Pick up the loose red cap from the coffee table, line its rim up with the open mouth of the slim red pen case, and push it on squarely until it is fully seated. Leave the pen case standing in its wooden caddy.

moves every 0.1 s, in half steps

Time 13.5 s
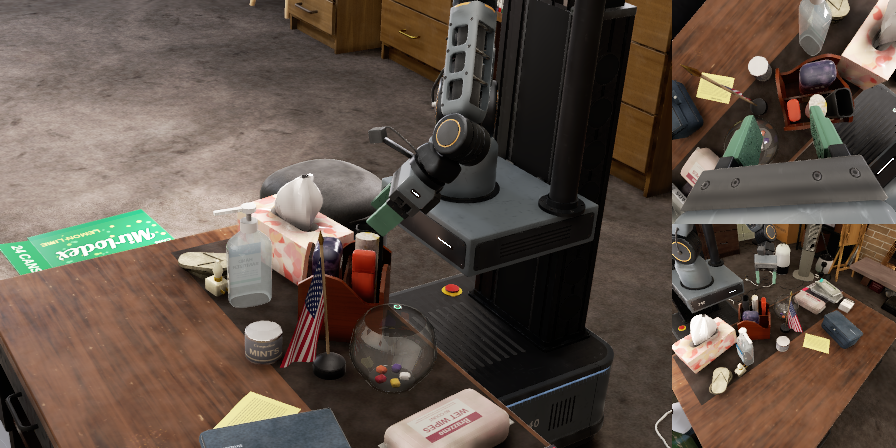C528 R526700633436576509514500599060e569604689

done
